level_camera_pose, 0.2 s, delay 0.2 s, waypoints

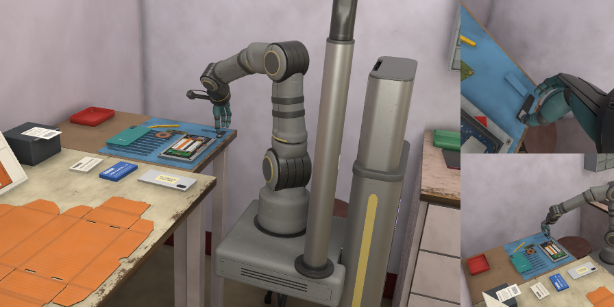R -10 554 1524, 2 100 -1, 32 0 95, 50, tips 13 8 105, 17 71 105, 3 71 105. Base. Camera 581, 1 39 92, 100 -3 0
R498638631502600499532500595050t500500500i500500500m500500500 B500500500

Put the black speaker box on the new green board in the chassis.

R498642631502600500531500595050 B500499500
